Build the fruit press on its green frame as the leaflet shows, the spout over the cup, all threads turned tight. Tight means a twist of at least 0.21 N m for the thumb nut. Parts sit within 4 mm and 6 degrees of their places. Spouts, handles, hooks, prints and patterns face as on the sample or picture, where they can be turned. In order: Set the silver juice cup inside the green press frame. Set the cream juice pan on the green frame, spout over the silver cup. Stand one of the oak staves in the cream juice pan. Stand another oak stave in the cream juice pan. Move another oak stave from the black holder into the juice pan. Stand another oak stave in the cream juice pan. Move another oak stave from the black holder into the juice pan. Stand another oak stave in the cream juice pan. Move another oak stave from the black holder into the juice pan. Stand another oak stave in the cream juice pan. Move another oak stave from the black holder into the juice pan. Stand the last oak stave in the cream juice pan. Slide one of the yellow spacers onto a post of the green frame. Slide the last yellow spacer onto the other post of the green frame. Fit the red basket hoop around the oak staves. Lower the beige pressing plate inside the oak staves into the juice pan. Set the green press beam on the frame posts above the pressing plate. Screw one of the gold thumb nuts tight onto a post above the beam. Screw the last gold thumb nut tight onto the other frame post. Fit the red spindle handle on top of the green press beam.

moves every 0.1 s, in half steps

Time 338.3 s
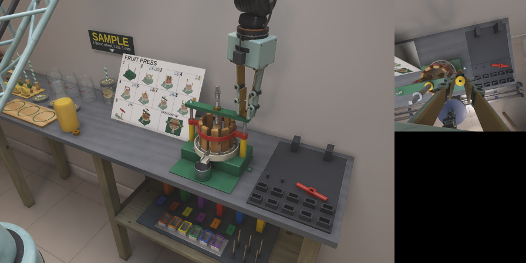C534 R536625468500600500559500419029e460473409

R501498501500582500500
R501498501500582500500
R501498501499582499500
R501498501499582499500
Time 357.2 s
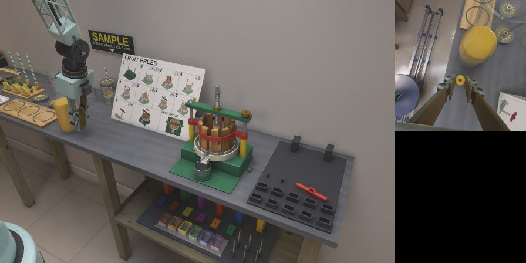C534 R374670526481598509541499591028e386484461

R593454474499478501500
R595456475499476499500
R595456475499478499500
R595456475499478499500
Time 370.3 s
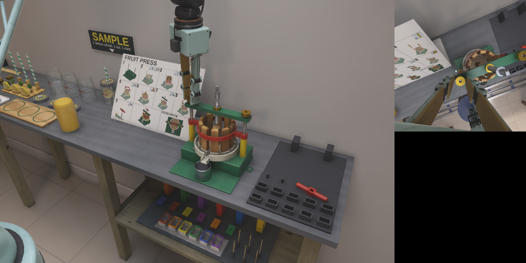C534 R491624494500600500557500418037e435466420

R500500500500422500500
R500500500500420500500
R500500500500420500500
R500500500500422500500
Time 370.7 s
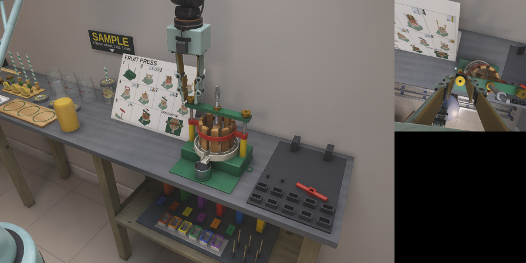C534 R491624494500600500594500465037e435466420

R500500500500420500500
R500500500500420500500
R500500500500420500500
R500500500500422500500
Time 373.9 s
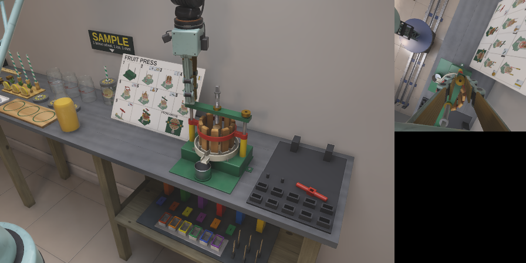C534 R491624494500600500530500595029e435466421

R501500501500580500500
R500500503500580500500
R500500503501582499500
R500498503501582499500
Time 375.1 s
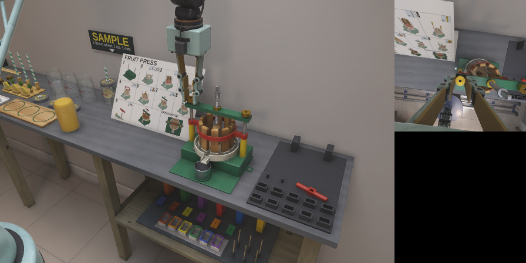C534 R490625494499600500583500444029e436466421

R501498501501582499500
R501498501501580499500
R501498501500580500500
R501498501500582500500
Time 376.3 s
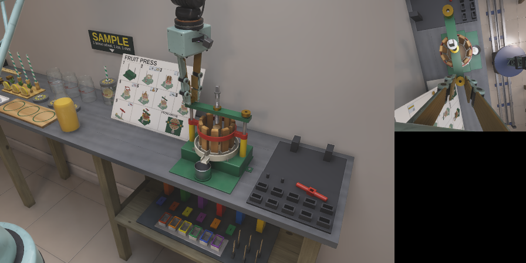C534 R491625494499600500422499438028e436466421

R500498503501580499500
R500496503500580500500
R500496503500582500500
R500496503500582500500
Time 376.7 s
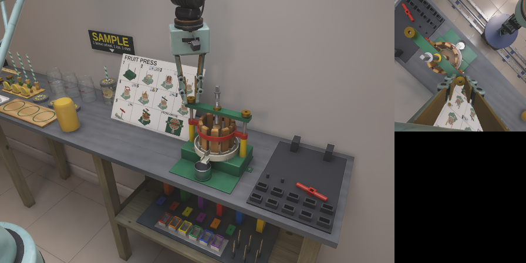C534 R490625494500600500400500495028e436466421

R500496503501572499500
R501496501501560499500
R503496503500548500500
R503496503500536500500
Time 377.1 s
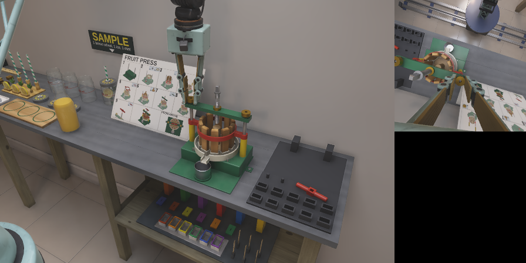C534 R490625494499600499407500538028e436466421

R502496504501520499500
hold
hold
R503496503501498499509
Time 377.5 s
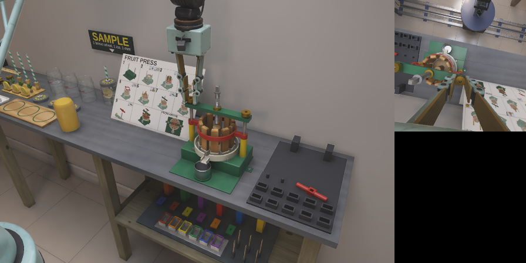C534 R490625494500600500410500543028e436466421

hold
hold
R499500499500500500500
hold
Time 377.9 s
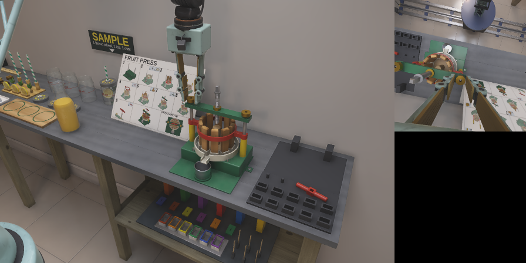C534 R491624494500600500410500543037e435466420

R500502500500492500500
R500504500500478500500
R500504500500456500500
R500500500500436500500
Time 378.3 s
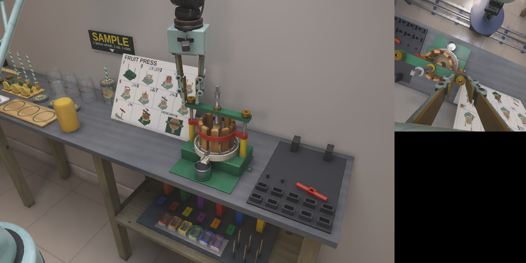C534 R491625494500600500402500520037e435466421

R500498500500424500500
R500500500500420500500
R500500500500420500500
R500500500500422500500
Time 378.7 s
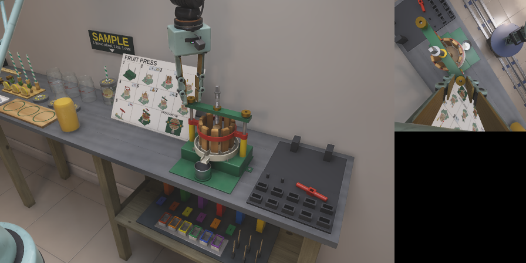C534 R491625494500600500408500461037e435466421

R500500500500422500500
R500500500500420500500
R500500500500420500500
R500500500500420500500
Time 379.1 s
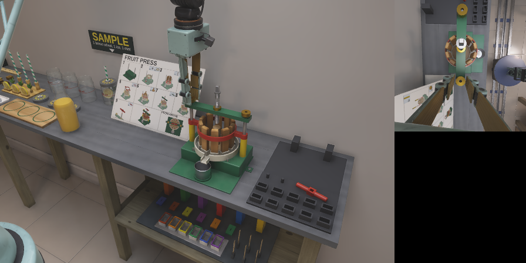C534 R491625494500600500447500415037e435466420

R500500500500422500500
R500500500500422500500
R500500500500420500500
R500500500500420500500
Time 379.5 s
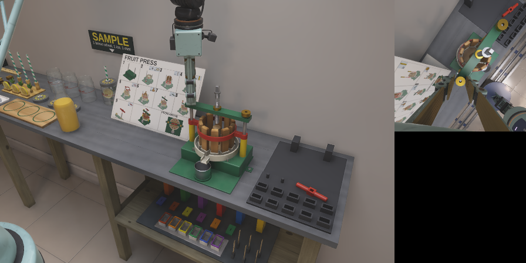C534 R491625494500600501505501400037e435466420

R500500500500420500500
R500500500500422500500
R500500500500422500500
R500500500499420499500
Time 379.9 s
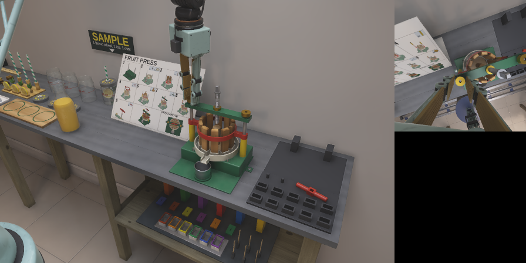C534 R491625494500600500561501421037e436466420

R500500500499420499500
R500500500500420500500
R500500500500420500500
R500500500500420500500
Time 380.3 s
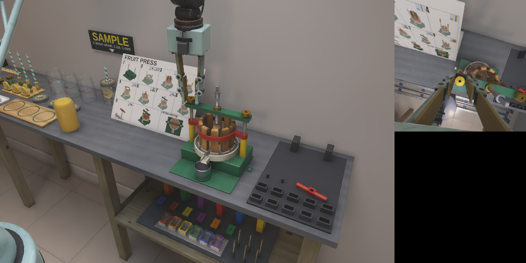C534 R491625494500600500596500471037e435466421

R500500500500422500500
R500500500500422500500
R500500500500420500500
R500500500500420500500
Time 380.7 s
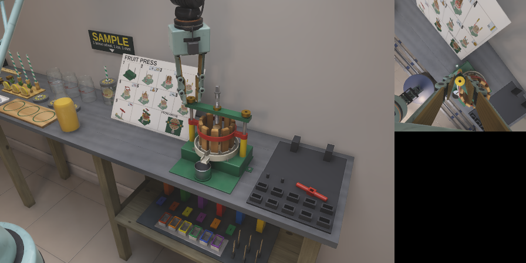C534 R491625494500600500595500530037e435466421

R500500500500422500500
R500500500500420500500
R500500500500420500500
R500500500500422500500
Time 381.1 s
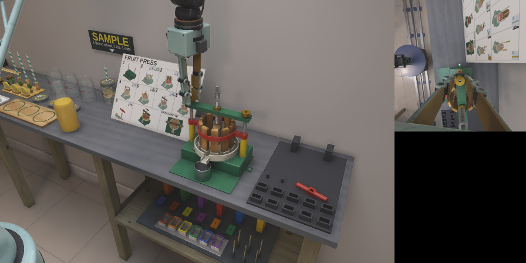C534 R491625494500600500561500579037e436466421

R500500500500422500500
R500500500500420500500
R500500500500420500500
R500500500500420500500
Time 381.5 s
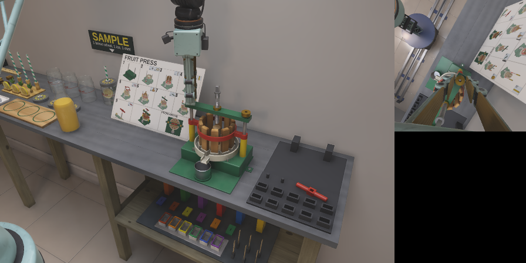C534 R491625494500600500505500600037e436466421

R500500500500422500500
R500500500500428500500
R500500500500438500500
R500500500500450500500
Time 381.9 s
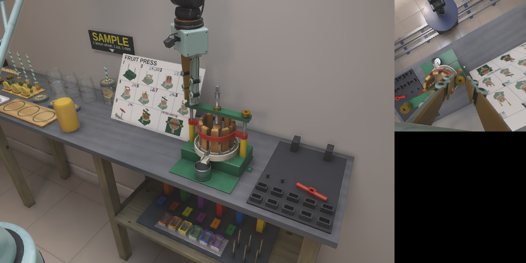C534 R491625494500600500454500589037e436466421

R500500500500464500500
R500500500500480500500
R500500500500492500500
hold
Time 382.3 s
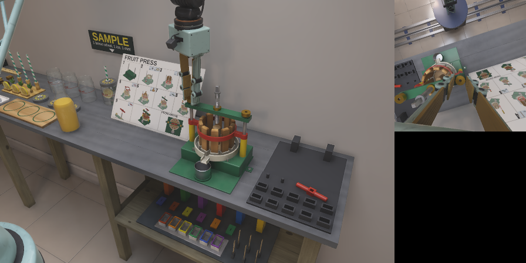C534 R491625494500600500442500582037e435466421

R500500500500500500490
hold
hold
hold
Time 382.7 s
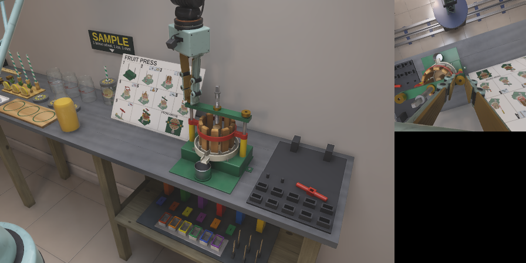C534 R491625494500600500443500582030e436466421

hold
hold
R500500500500502500496
R500500500500522500500
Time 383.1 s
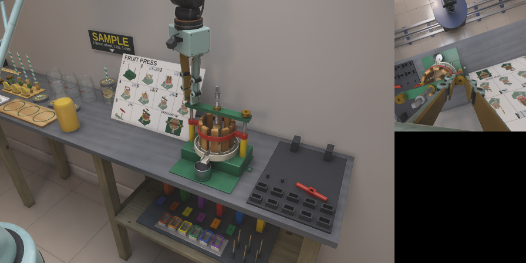C534 R491625494500600500445500583029e435466421

R500500500500554500500
R500500500500576500500
R500500500500582500500
R500500500500580500500
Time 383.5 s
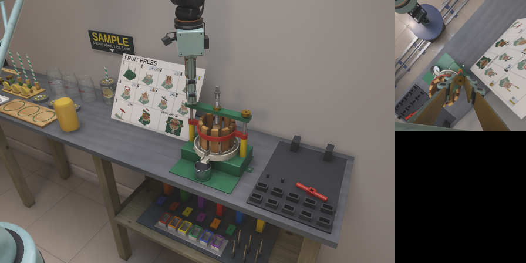C534 R491625494500600500498500600029e436466421

R500500500500580500500
R499500501500582500500
R499500501500582500500
R500500503500582500500
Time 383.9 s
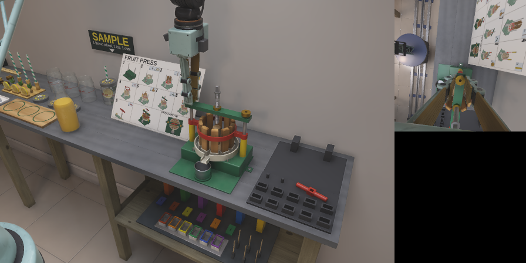C534 R491625494500600500556500583029e435466421

R500500503500580500500
R500500503500580500500
R500500503500582500500
R500500503500582500500
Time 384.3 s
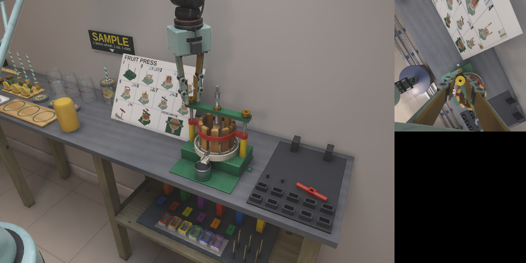C534 R491625494500600499594500534029e436466421

R500500503501582499500
R500500503501580499500
R502500504503580500500
R503498503501582501500
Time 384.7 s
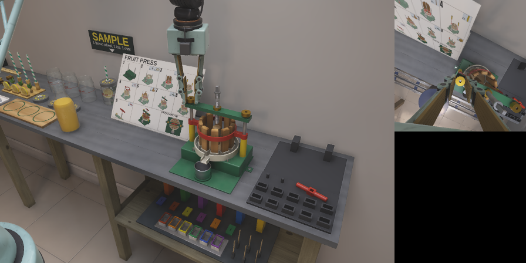C534 R491625494500600500596500473028e435466421

R503498500501582501500
R500498500501580499500
R500498500500582500500
R500498500500582500500
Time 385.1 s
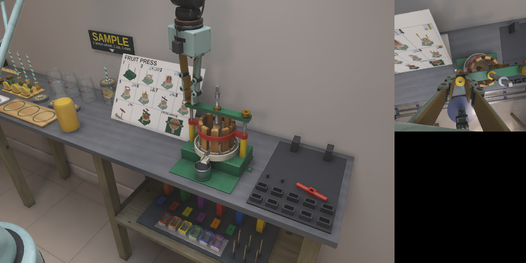C534 R491625494500600500562500422028e436466421

R500498500500582500500
R500498500500580500500
R500498500500582500500
R500498500500580500500
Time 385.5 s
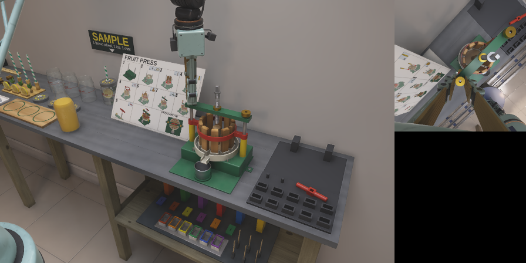C534 R491625494500600500505500400028e436466421

R499498501500580500500
R499498501500582500500
R499498501500582500500
R500498503500582500500
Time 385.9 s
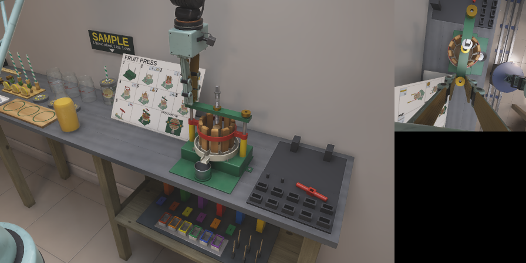C534 R491625494500600500446500416028e436466421

R500498503500580500500
R500498503500580500500
R500498503500582500500
R500498503500582500500
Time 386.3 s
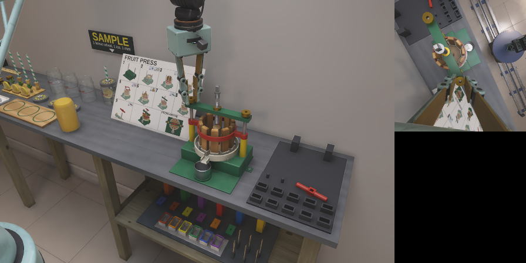C534 R491625493500600500407500463028e436466421

R500498503500582500500
R500498503500580500500
R502498504500574500500
R502498504501564499500
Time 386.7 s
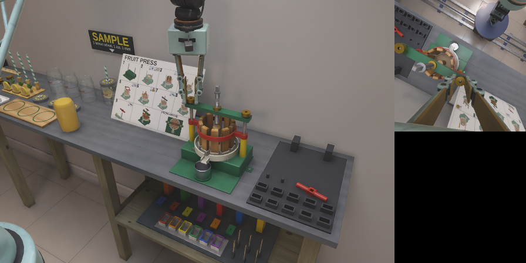C534 R490625493500600499402500520028e436466421

R502498504501548499500
R502498504501536499500
R503498503500522500500
hold
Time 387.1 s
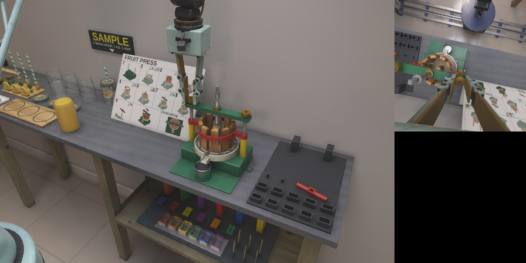C534 R490625494499600499410500543028e436466421

hold
R502498504503498500509
hold
hold
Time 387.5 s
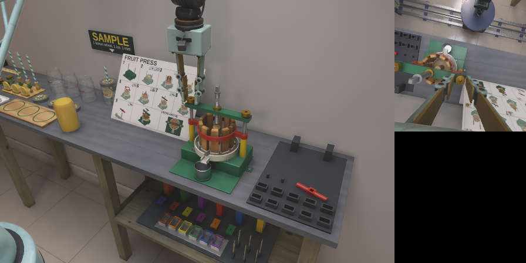C534 R491625494499600500410499543037e436466421

hold
R501500499500498500500
R501500499500488500500
R500502500500472500500
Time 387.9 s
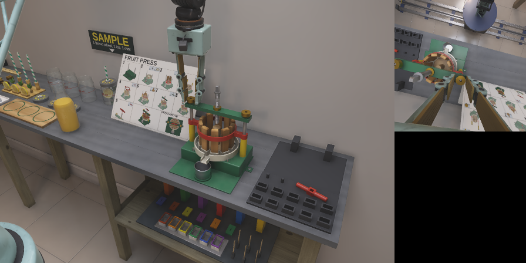C534 R491625494499600500407499536037e436466421

R499502499500448500500
R500502500500428500500
R500500500500420500500
R499500501500420500500
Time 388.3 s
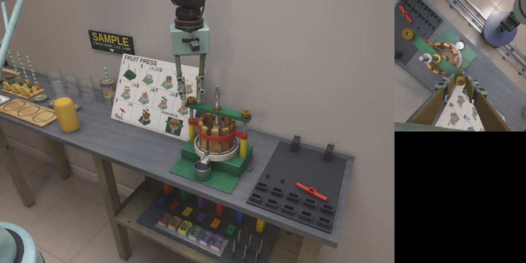C534 R491625494499600500401499484037e436466421

R500500500500420500500
R500500500500422500500
R500500500500422500500
R500500500500420500500
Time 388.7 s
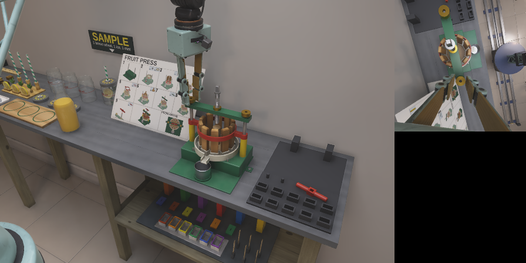C534 R491625494500600500428500431037e436466421

R500500500500420500500
R500500500500420500500
R500500500500422500500
R500500500500422500500
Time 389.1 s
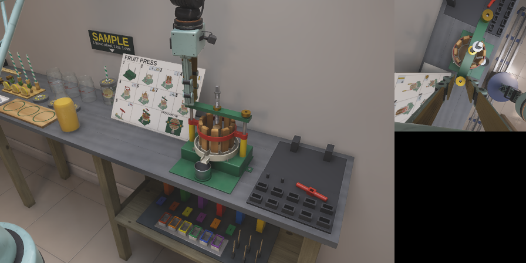C534 R491625494500600500481500402037e436466421

R500500500500420500500
R500500500500420500500
R500500500500420500500
R500500500500420500500
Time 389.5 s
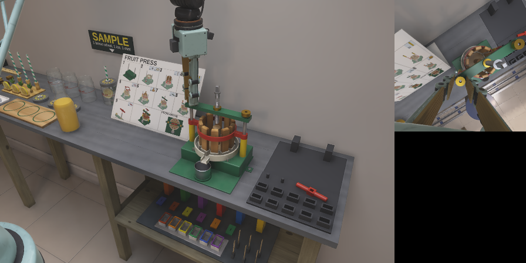C534 R491625494500600500541500409037e435466421

R500500500500422500500
R500500500500422500500
R500500500500420500500
R500500500500420500500
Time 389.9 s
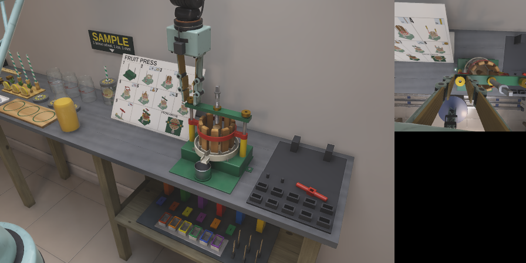C534 R491625494500600500586500448037e435466421

R500500500500420500500
R500500500500420500500
R500500500500420500500
R500500500500422500500
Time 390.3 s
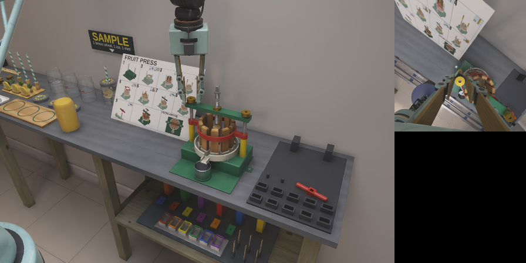C534 R491625494500600500600500507037e436466421

R500500500500422500500
R500500500500420500500
R500500500500420500500
R500500500500422500500
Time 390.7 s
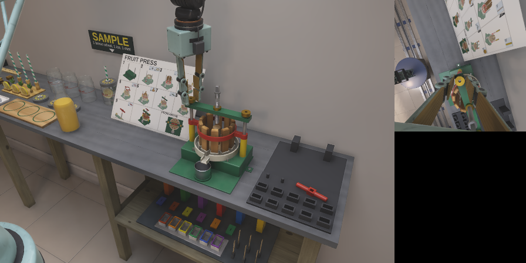C534 R491625494500600500578500562037e436466421

R500500500500422500500
R500500500500420500500
R500500500500420500500
R500500500500422500500
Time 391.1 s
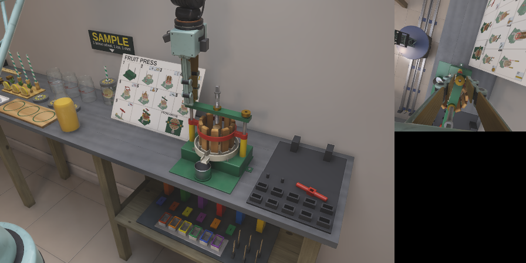C534 R491625494500600500529500596037e436466421

R500500500500420500500
R500500500500420500500
R500500500500422500500
R500500500500432500500
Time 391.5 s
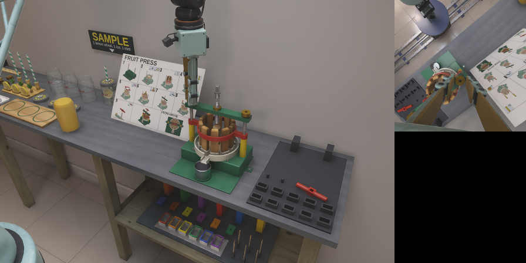C534 R491625494500600500470500595037e436466421

R500500500500444500500
R500500500500456500500
R500500500500470500500
R500500500500484500500
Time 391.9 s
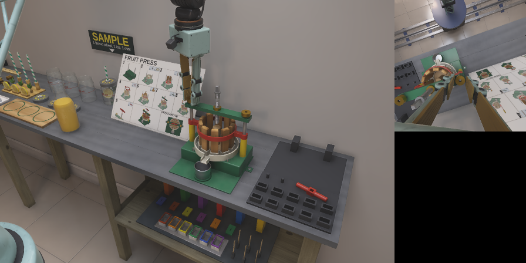C534 R491625494500600500443500582037e436466421

hold
hold
R500500500500502500487
hold
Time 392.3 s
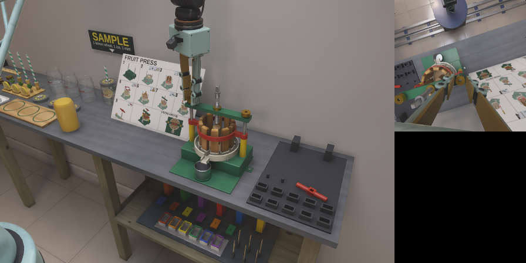C534 R491625494500600500443500582035e436466421

hold
hold
hold
R500500500500500500492
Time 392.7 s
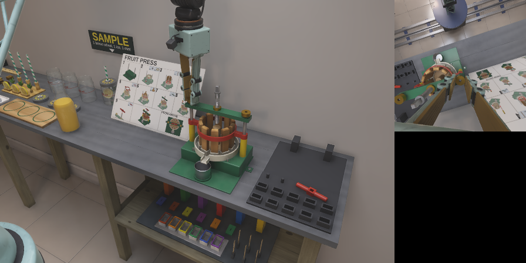C534 R491625494500600500443500582029e436466421

R500500500500506500500
R500500500500534500500
R500500500500564500500
R500500500500578500500
